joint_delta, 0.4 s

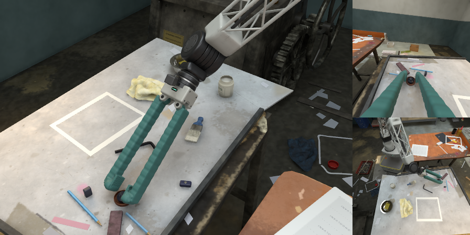R joints -45 38 98 79 45 58, 583 926 42, -21 76 -61, 96 27 0, 41. Torso joints 178. Camera -33 1124 793, 66 -39 -64, -54 -84 -3

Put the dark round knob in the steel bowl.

R500500500500500500460
